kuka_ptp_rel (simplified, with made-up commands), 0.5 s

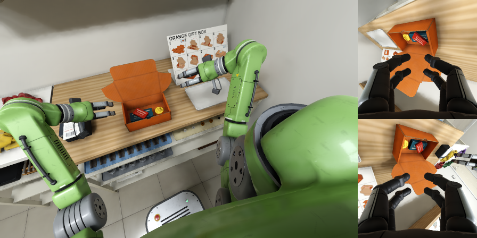R joints 36 -21 88 68 114 -143 -48, 496 -259 1162, 55 58 -60, -36 81 46, 29, tips 18 -23 147, 18 22 146, -18 22 146, -18 -23 146. L joints 5 -14 73 74 87 -130 -50, 541 77 1098, 39 -59 -70, 46 79 -41, 28, tips 18 22 147, 18 -22 146, -18 -22 147, -18 22 147. Torso joints 727. Base. Head -26 56. Camera 87 -35 1562, 51 -24 -83, -44 -90 0

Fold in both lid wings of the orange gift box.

R: PTP_REL {A1 0.47, A2 -0.71, A3 0.52, A4 0.29, A5 0.68, A6 -0.40, A7 0.17}
R: GRIP(28.8)
L: PTP_REL {A1 -0.09, A2 -0.76, A3 0.48, A4 0.65, A5 0.10, A6 -0.22, A7 0.32}
SET_base({forward 1.6, left 0.5, turn_left -0.01})
